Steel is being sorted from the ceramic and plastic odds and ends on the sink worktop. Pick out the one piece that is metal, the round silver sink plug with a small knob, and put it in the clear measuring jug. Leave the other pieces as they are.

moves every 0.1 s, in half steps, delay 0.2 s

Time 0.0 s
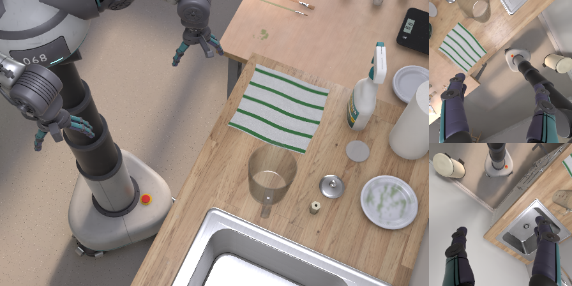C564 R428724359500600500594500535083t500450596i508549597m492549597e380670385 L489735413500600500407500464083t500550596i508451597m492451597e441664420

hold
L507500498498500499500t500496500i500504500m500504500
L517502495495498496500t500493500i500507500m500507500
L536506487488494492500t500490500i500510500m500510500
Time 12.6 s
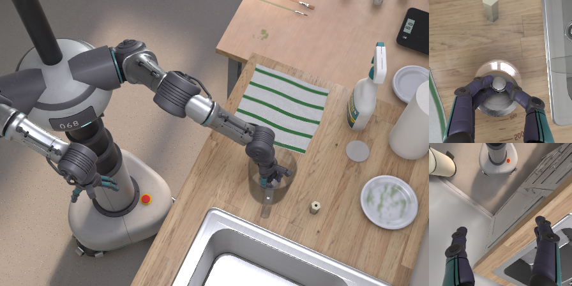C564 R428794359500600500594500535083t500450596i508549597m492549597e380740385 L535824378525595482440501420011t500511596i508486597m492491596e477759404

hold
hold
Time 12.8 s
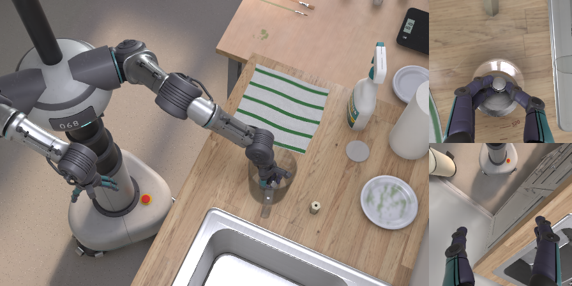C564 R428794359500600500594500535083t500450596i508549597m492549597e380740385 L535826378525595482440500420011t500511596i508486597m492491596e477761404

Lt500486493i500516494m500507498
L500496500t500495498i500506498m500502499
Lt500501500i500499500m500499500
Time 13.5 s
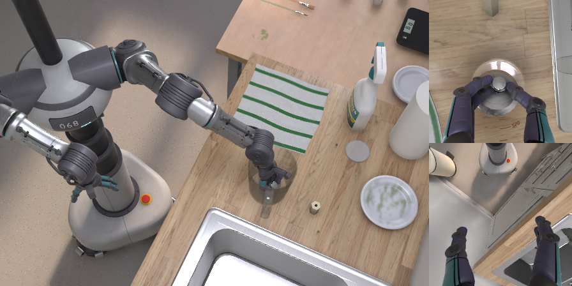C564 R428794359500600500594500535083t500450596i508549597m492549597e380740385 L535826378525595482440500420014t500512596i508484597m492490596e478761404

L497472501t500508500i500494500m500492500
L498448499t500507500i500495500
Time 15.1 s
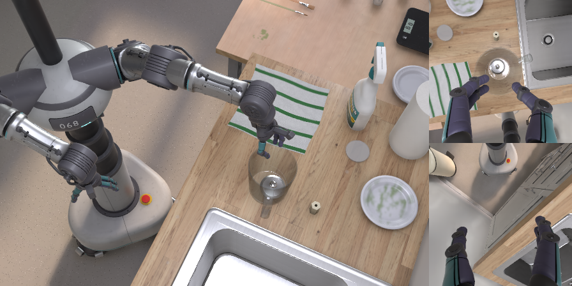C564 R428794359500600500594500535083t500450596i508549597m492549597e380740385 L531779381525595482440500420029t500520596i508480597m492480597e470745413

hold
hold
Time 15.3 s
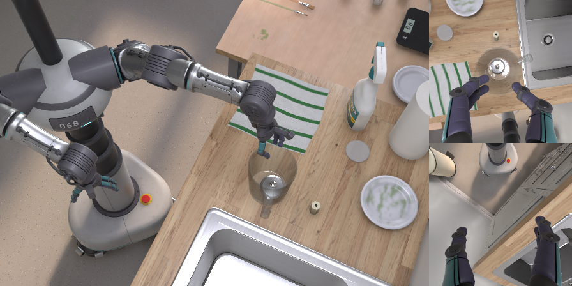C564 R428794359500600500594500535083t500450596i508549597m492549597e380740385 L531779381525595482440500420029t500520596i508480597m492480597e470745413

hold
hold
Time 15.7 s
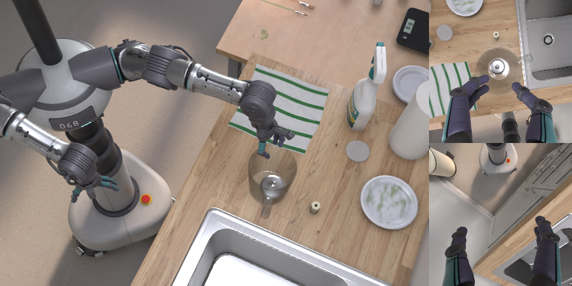C564 R428794359500600500594500535083t500450596i508549597m492549597e380740385 L531779381525595482440500420029t500520596i508480597m492480597e470745413

done
